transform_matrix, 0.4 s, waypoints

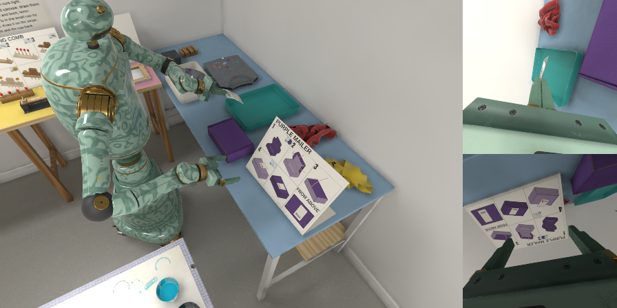R 473 -344 195, 88 27 -38, -28 96 2, 110. L 528 89 245, 88 13 -46, -45 -7 -89, 0. Base. Camera 345 -1003 1058, 13 64 -76, 98 -20 0
right matrix: -0.375 -0.282 0.883 0.473 -0.087 0.959 0.269 -0.344 -0.923 0.024 -0.385 0.195; gripper: 0.110
left matrix: 0.150 -0.452 0.879 0.528 -0.989 -0.070 0.133 0.089 0.002 -0.889 -0.458 0.245; gripper: 0.000
base: 0.000 0.000 0.000

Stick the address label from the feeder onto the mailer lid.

right matrix: -0.374 -0.283 0.883 0.472 -0.087 0.959 0.270 -0.344 -0.923 0.024 -0.384 0.195
left matrix: 0.268 -0.633 0.726 0.514 -0.963 -0.172 0.206 -0.017 -0.006 -0.755 -0.656 0.215
